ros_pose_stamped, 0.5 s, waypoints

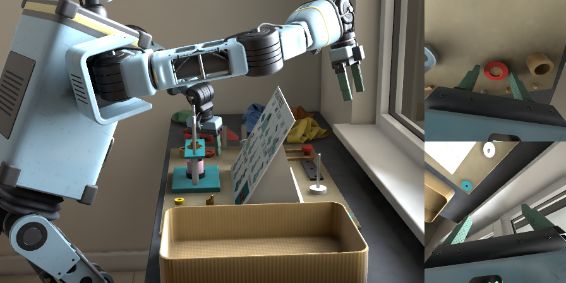R 652 -412 312, 13 -22 -97, 86 52 -1, 110. L 535 150 34, 18 11 -98, -50 86 0, 65. Base. Camera -489 -1592 654, 49 82 -28, 85 -52 -3
right_pose: {position: {x: 0.6524, y: -0.4116, z: 0.3124}, orientation: {x: 0.486, y: 0.864, z: -0.067, w: 0.113}}
right_gripper: {position: 0.1100}
left_pose: {position: {x: 0.5354, y: 0.1498, z: 0.0344}, orientation: {x: -0.259, y: 0.960, z: 0.029, w: 0.102}}
left_gripper: {position: 0.0651}
base: {forward: 0.0000, left: 0.0000, turn_left: 0.000}

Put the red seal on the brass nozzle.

right_pose: {position: {x: 0.6521, y: -0.4119, z: 0.3124}, orientation: {x: 0.486, y: 0.864, z: -0.066, w: 0.113}}
left_pose: {position: {x: 0.5354, y: 0.1498, z: 0.0341}, orientation: {x: -0.256, y: 0.961, z: 0.025, w: 0.102}}
left_gripper: {position: 0.0488}
base: {forward: -0.0001, left: 0.0000, turn_left: 0.000}
